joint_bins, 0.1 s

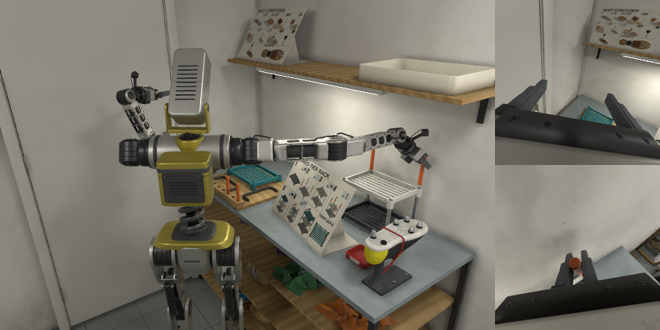R joints 64 94 -67 35 75 -45 25, 220 -927 304, 18 -72 -67, -97 -24 -1, 15. L joints 63 -2 20 124 31 -109 -18, 491 220 575, 90 -43 -7, -43 -90 -7, 110. Torso joints 482. Base. Camera -1224 -275 914, 92 5 -38, 4 -100 -3

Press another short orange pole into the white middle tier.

128 127 128 127 127 128 128 1 128 128 128 128 128 128 128 255 128 128 128 128
